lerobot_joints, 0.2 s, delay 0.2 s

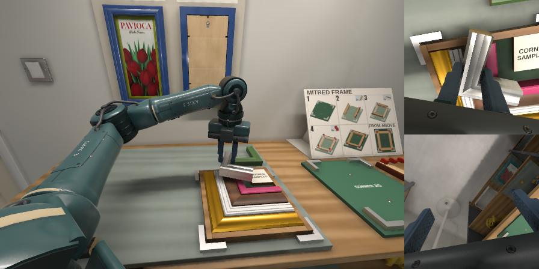R joints 3 141 23 86 -37 111 -164, 323 -355 337, 0 0 -100, 0 100 0, 110. L joints 103 48 -85 93 -81 104 66, 482 251 99, 1 1 -100, 33 -94 0, 27. Torso joints 253. Base. Head 37 24. Camera 103 56 366, 73 56 -40, 61 -79 0
{"right_j1.pos": 2.9, "right_j2.pos": 140.6, "right_j3.pos": 23.4, "right_j4.pos": 85.7, "right_j5.pos": -37.0, "right_j6.pos": 110.9, "right_j7.pos": -164.0, "right_grip.pos": 100, "left_j1.pos": 102.8, "left_j2.pos": 48.0, "left_j3.pos": -84.5, "left_j4.pos": 92.9, "left_j5.pos": -81.1, "left_j6.pos": 104.3, "left_j7.pos": 65.8, "left_grip.pos": 25, "t1.pos": 252.8, "forward.pos": 0.0, "left.pos": 0.0, "turn_left.pos": 0.0, "pan.pos": 37.5, "tilt.pos": 23.8}

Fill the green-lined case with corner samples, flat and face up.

{"right_j1.pos": 2.9, "right_j2.pos": 140.6, "right_j3.pos": 23.4, "right_j4.pos": 85.7, "right_j5.pos": -36.9, "right_j6.pos": 110.9, "right_j7.pos": -164.0, "right_grip.pos": 100, "left_j1.pos": 102.8, "left_j2.pos": 38.6, "left_j3.pos": -86.2, "left_j4.pos": 88.3, "left_j5.pos": -80.9, "left_j6.pos": 101.4, "left_j7.pos": 92.6, "left_grip.pos": 14, "t1.pos": 252.8, "forward.pos": -0.1, "left.pos": 0.1, "turn_left.pos": 0.0, "pan.pos": 37.4, "tilt.pos": 23.8}
